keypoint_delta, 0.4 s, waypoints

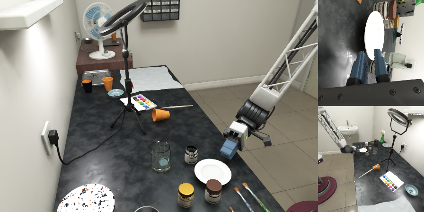R 229 536 608, -62 42 -66, -29 -91 -31, 15. Camera 587, -1 49 87, 100 2 0

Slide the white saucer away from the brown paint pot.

R499510502500496496501495497
